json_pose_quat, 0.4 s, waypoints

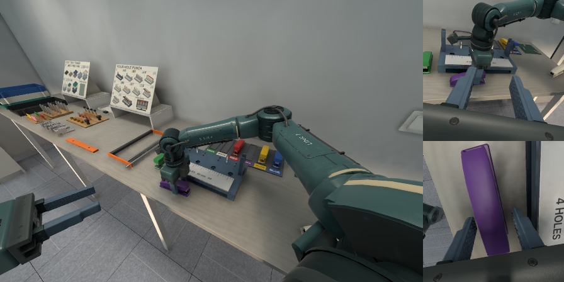R 483 -114 892, 0 0 -100, 61 -79 0, 50. L 389 91 1072, 25 -95 -18, -97 -26 1, 48. Base. Camera 107 -44 1339, 72 -41 -55, -49 -87 0
{"right": {"position": [0.483, -0.114, 0.892], "rotation": [0.002, -0.946, -0.325, -0.002], "gripper": 0.050}, "left": {"position": [0.389, 0.091, 1.072], "rotation": [0.393, 0.611, -0.464, 0.507], "gripper": 0.048}, "base": [0.000, 0.000, 0.000]}

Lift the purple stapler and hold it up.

{"right": {"position": [0.483, -0.114, 0.893], "gripper": 0.018}}
